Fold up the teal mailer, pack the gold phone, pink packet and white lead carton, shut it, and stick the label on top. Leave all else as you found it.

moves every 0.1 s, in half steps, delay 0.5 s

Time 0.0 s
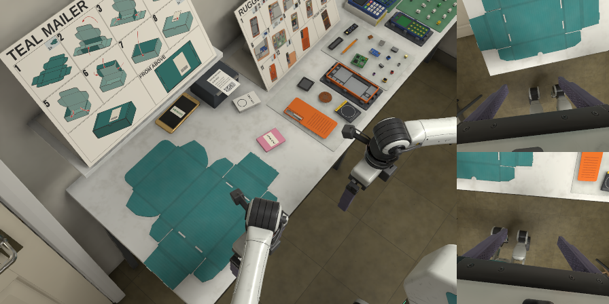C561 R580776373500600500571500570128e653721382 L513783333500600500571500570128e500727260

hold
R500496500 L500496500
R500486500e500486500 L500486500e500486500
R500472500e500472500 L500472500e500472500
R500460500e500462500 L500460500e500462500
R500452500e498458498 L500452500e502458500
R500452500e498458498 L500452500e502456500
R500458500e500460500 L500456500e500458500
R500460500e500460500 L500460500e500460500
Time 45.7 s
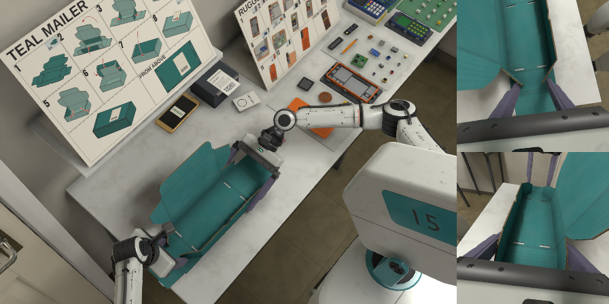C561 R498817387444557440427500568125e609765419 L459815344525593527573500432057e456727256

hold
hold
hold
hold
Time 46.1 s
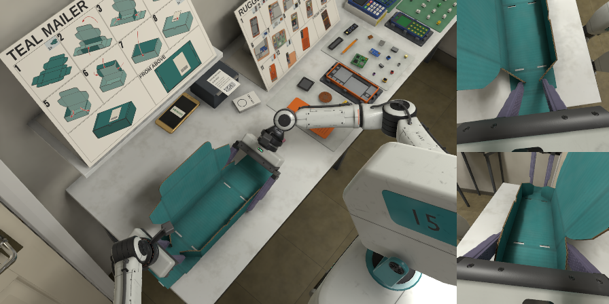C561 R498817387444557440427500568125e609765419 L459815344525593527573500432047e456727256

L502502502502500498500
L510500513512500489500e499510494
L521498523521500481500e500524484
L525496528528500475500e500530482
L527496528528500473500e502540482
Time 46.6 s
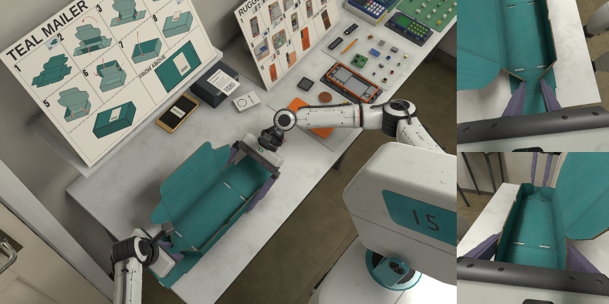C561 R498817387444557440427500568125e609765419 L459815344525593527573500432036e456727256

L526492532530500474500e504544482
L532492535530500474500e506548489
L531494536530498474500e504544499
L531494536528498475540e506546499
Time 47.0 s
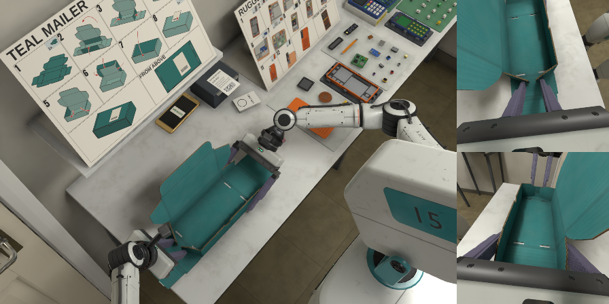C561 R498817387444557440426500568125e609764419 L463814347536585539573500432036e456731253

L519496523516500484540
L507498507507500495540
L500500500502500500540
L498502498500500500520
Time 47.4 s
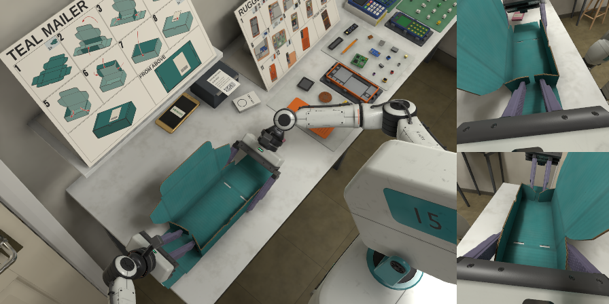C561 R498817387444557440426500568125e609764419 L469813355551566556574500432036e457741251

hold
hold
hold
L498500500498500500490
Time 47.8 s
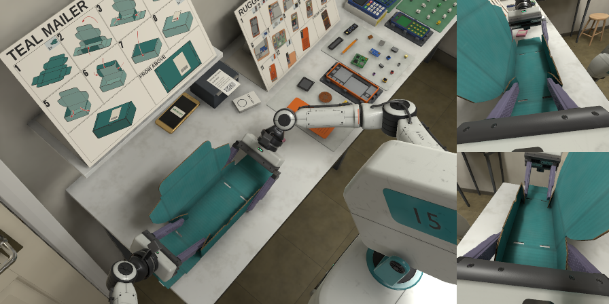C561 R498817387444557440426500568125e609764419 L472812358555558561574501432076e457745251

L498500500498500500490
L498502500500500500490
L500502500500500500490
L500500500500500500490
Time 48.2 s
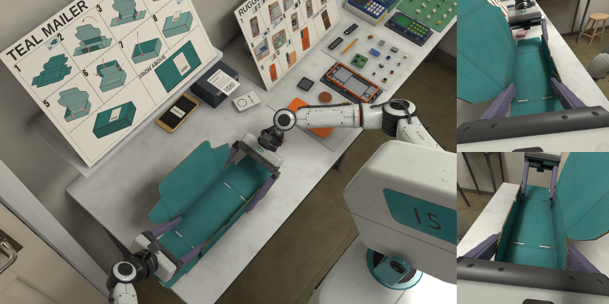C561 R498817387444557440426500568125e609764419 L472812358555557560573501432090e457745251

L500500500498500500490
L500500500498500500490
L500500502500500500490
L500500502500500500490
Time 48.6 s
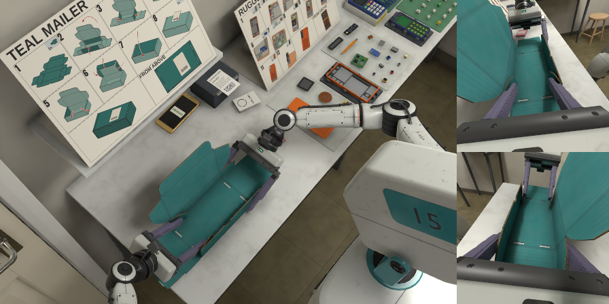C561 R498817387444557440426500568125e609764419 L472812357555557560573501432080e457745251

L500500500500500500490
L500500500500500500490
hold
hold
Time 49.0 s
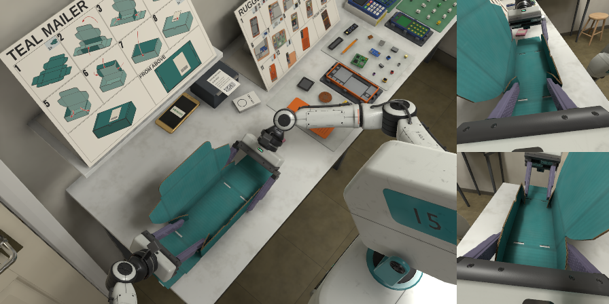C561 R498817387444557440426500568125e609764419 L472812357555558560573500432070e457745251

hold
hold
hold
L496500497498500502500
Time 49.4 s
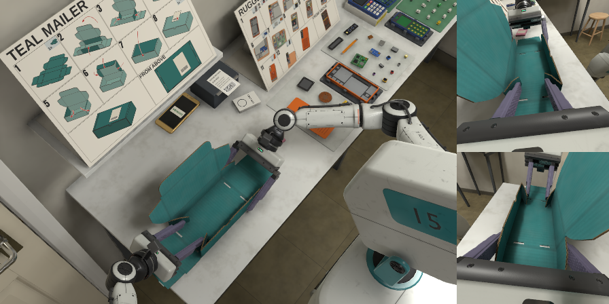C561 R498817387444557440426500568125e609764419 L472812357555558560573500432060e457745251

L479498475482500516500
L456494450465500532500
Re500500500 L443490440458500539500e495422495
L442494438457500539540e497428508
L445504440452500542540e499432524
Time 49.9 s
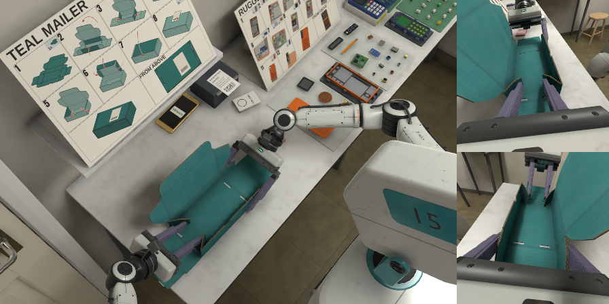C561 R498817387444557440426500568125e609764419 L471812356554560558573500432049e457745251

L449514445449500546540
L451518447447500547540
L454516451452500544540
L470510470468500528540
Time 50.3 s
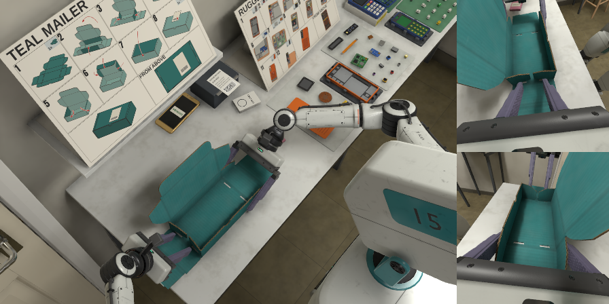C561 R498817387444557440426500568125e609764419 L461811345536585540573500432049e456730250

L489504488488502511538
hold
hold
hold
